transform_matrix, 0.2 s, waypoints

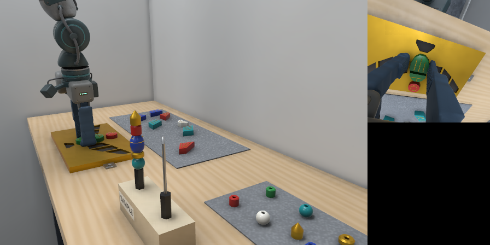R 446 -35 22, 4 7 -100, 29 95 8, 44. Base. Camera 84 -739 269, 69 67 -28, 69 -73 -2
matrix: -0.956 0.290 0.041 0.446 0.293 0.953 0.073 -0.035 -0.018 0.082 -0.996 0.022; gripper: 0.044
base: 0.000 0.000 0.000

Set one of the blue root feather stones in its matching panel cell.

matrix: -0.956 0.290 0.044 0.446 0.292 0.953 0.074 -0.035 -0.020 0.083 -0.996 0.024; gripper: 0.058
base: 0.000 0.001 0.000
